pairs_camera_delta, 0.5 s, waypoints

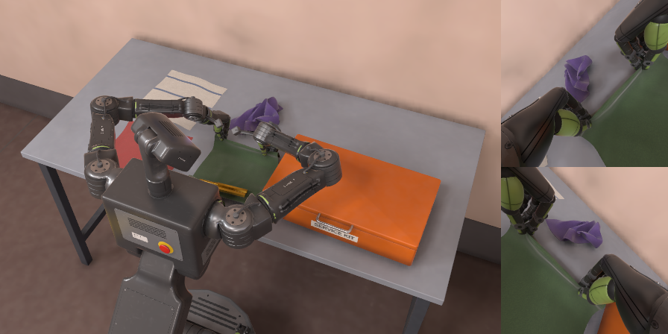R 51 -58 2101, -1 66 75, 21 -73 65, 0, tips 12 39 125, 17 52 126, 4 52 125, -13 47 122, -28 49 110. L -102 -114 2151, 8 70 71, -66 57 -49, 0, tips 14 -40 125, 19 -52 126, 4 -52 125, -12 -47 121, -28 -49 109. Base. Camera 1562, -2 -67 -74

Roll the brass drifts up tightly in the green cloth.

R: position x=-6 y=-5 z=-29 rotation rx=-0.2 ry=+0.0 rz=-0.1 thumb thumb_x=+6 thumb_y=+29 thumb_z=-13 index index_x=+3 index_y=-18 index_z=-7 middle middle_x=+1 middle_y=-6 middle_z=-3 ring ring_x=+0 ring_y=+1 ring_z=+0 little little_x=+0 little_y=+0 little_z=+0 | L: position x=-7 y=-6 z=-29 rotation rx=-0.1 ry=+0.0 rz=+0.1 grip=+1 thumb thumb_x=+4 thumb_y=-30 thumb_z=-13 index index_x=+0 index_y=+18 index_z=-7 middle middle_x=+1 middle_y=+7 middle_z=-3 ring ring_x=+0 ring_y=+0 ring_z=+0 little little_x=+0 little_y=-1 little_z=+0 | base forward=+0 left=+0 turn_left=+0.0
